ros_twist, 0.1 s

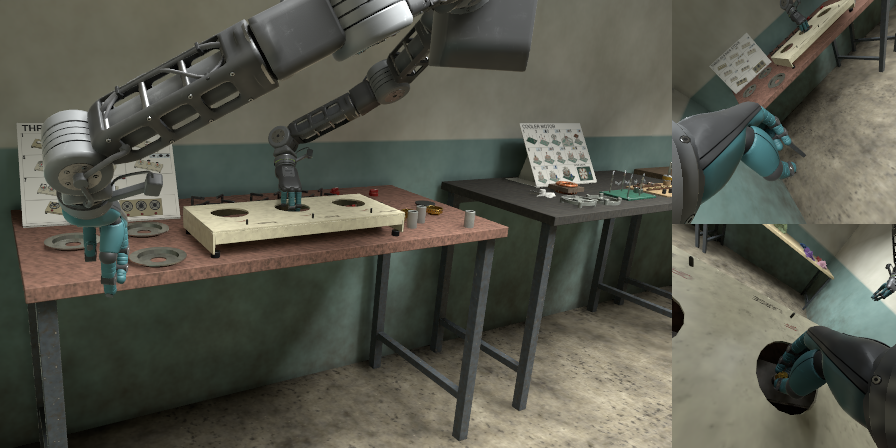R 450 -354 54, 0 0 -100, -43 90 0, 7, tips 16 37 124, 23 58 125, 6 58 125, -10 41 59. L 464 537 177, -1 0 -100, -42 91 0, 27, tips 15 -26 125, 24 -68 125, 6 -68 125, -10 -40 66. Base. Camera 29 1212 490, 18 -95 -27, -98 -20 6

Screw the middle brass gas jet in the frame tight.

right_twist: {linear: {x: 0.000, y: 0.000, z: 0.000}, angular: {x: 0.02, y: 0.01, z: -1.73}}
right_gripper: {position: 0.000}
right_thumb: {thumb_x: 0.000, thumb_y: 0.000, thumb_z: 0.000}
right_index: {index_x: 0.000, index_y: 0.000, index_z: 0.000}
right_middle: {middle_x: 0.000, middle_y: 0.000, middle_z: 0.000}
right_ring: {ring_x: 0.000, ring_y: 0.000, ring_z: 0.000}
left_twist: {linear: {x: 0.000, y: 0.000, z: 0.000}, angular: {x: 0.00, y: 0.00, z: 0.00}}
left_gripper: {position: 0.027}
left_thumb: {thumb_x: 0.000, thumb_y: 0.000, thumb_z: 0.000}
left_index: {index_x: 0.000, index_y: 0.000, index_z: 0.000}
left_middle: {middle_x: 0.000, middle_y: 0.000, middle_z: 0.000}
left_ring: {ring_x: 0.000, ring_y: 0.000, ring_z: 0.000}
cmd_vel: {linear: {x: 0.000, y: 0.000}, angular: {z: 0.00}}
